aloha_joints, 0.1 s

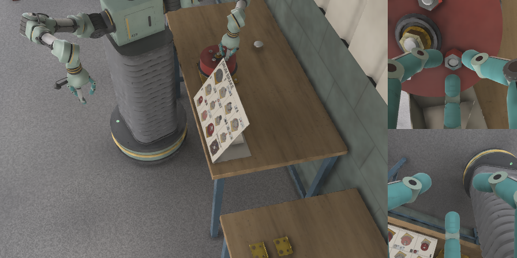R joints 153 53 -145 90 -94 112 5, 443 -428 324, 1 0 -100, -93 36 0, 50, tips 0 -33 147, 28 16 147, -28 17 146. L joints 108 67 -103 114 -112 114 90, 393 349 159, -13 -6 -99, 14 99 -8, 25, tips 0 20 147, 18 -10 147, -18 -10 147. Torso joints 337. Base. Camera 1621 -579 1518, -52 31 -80, 51 86 0
[1.893, 1.169, -1.805, 1.982, -1.954, 1.983, 1.577, 0.17, 0.000, 0.020, 0.147, 0.018, -0.010, 0.147, -0.018, -0.010, 0.147, 2.667, 0.932, -2.532, 1.567, -1.644, 1.947, 0.084, 0.35, 0.000, -0.033, 0.147, 0.028, 0.016, 0.147, -0.028, 0.017, 0.146, 0.337, 0.000, 0.000, 0.000]

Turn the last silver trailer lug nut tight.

[1.836, 1.173, -1.744, 1.981, -1.980, 2.007, 2.093, 0.17, 0.000, 0.020, 0.147, 0.018, -0.010, 0.147, -0.018, -0.010, 0.147, 2.668, 0.932, -2.532, 1.567, -1.644, 1.947, 0.085, 0.35, 0.000, -0.034, 0.147, 0.029, 0.016, 0.147, -0.028, 0.017, 0.147, 0.337, 0.000, 0.000, 0.000]
